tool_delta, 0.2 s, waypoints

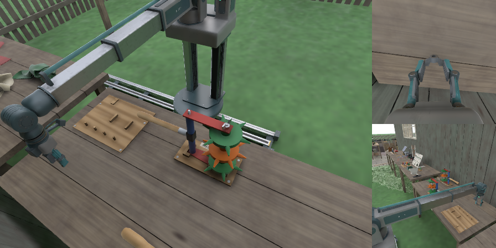R -535 643 390, -2 100 -6, 94 0 -33, 42. Base. Camera 1465, -6 76 64, 100 7 0

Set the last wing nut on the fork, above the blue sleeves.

R535583440499473488490 B500500500
